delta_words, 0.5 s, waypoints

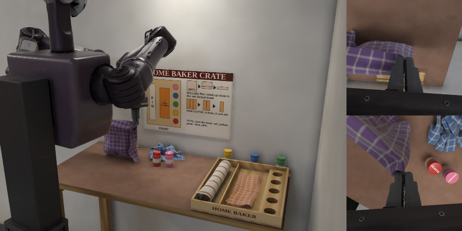R -173 460 1467, 1 100 0, 91 -1 41, 2. L -337 459 1530, 0 100 0, -93 0 36, 2. Base. Camera 672, 0 28 96, 100 0 0

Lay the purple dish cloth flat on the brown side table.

R left 53 down 129 near 139 tipaway 0 open 1 L left 52 down 130 near 138 tipaway 0 open 1 B500500500
